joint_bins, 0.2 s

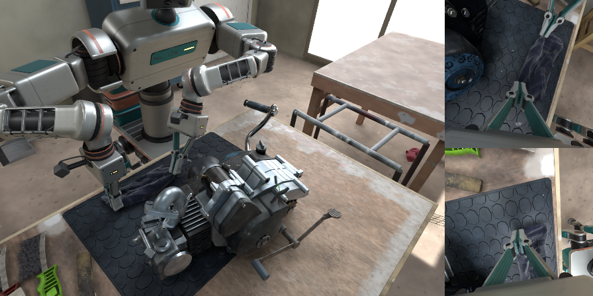R joints 111 75 -77 110 -131 125 80, 546 -467 37, 0 0 -100, -100 -3 0, 1. L joints 114 -13 -84 74 -119 81 -13, 554 -275 46, 10 -45 -89, -98 -22 0, 1. Torso joints 130. Camera 1092 -624 654, -54 55 -64, 69 72 3

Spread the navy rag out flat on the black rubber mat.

131 128 128 128 127 132 126 0 128 128 128 128 128 128 128 0 128
